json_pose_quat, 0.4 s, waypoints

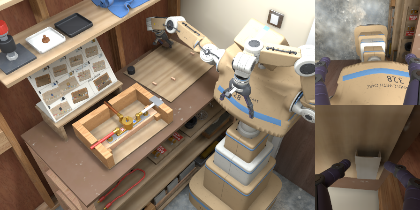R -163 -793 38, -41 -4 -91, 11 -99 -1, 58, tips 0 -38 146, 0 37 146. L 279 43 395, 0 0 -100, 0 -100 0, 126, tips 0 75 146, 0 -74 147. Base. Camera 1150 502 1446, -46 -50 -74, -70 71 -4
{"right": {"position": [-0.163, -0.793, 0.038], "rotation": [0.008, 0.976, 0.057, -0.208], "gripper": 0.058, "thumb": [0.000, -0.038, 0.146], "index": [0.000, 0.037, 0.146]}, "left": {"position": [0.279, 0.043, 0.395], "rotation": [0.001, -1.000, 0.000, 0.001], "gripper": 0.126, "thumb": [0.000, 0.075, 0.146], "index": [0.000, -0.074, 0.147]}, "base": [0.000, 0.000, 0.000]}

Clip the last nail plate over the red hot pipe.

{"right": {"position": [-0.163, -0.793, 0.029], "rotation": [0.008, 0.976, 0.058, -0.208]}, "left": {"position": [0.280, 0.044, 0.396], "rotation": [0.000, -1.000, 0.000, 0.000]}}
